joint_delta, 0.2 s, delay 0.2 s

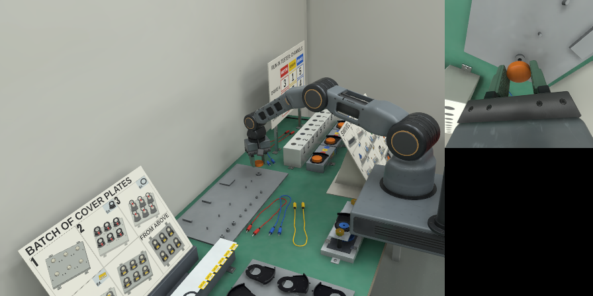R joints 14 70 54 0 56 31, 649 -151 75, 1 -1 -100, 71 70 0, 40. Torso joints 580. Base. Camera -60 1154 878, 50 -75 -44, -85 -51 -11

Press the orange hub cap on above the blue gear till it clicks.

R460321799498381576490 B500500500
